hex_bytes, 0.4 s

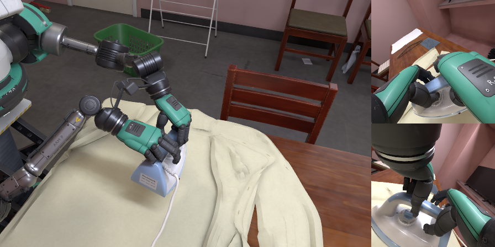R -24 621 585, 43 90 3, 82 -37 -44, 60, tips 15 9 124, 23 84 125, 6 84 125, -10 40 67, -22 39 60. L -10 622 625, -12 98 -18, -89 -3 45, 11, tips 15 -30 124, 23 -60 125, 5 -51 124, -10 -43 56, -22 -42 51. Camera 840, 3 65 76, 100 -5 0

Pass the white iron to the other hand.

66182754780080080046E8007E680080081A80080081A8008028007F1800800800800800800800800800FFF7FA81E8187F97F18038017EB809800800800800800800
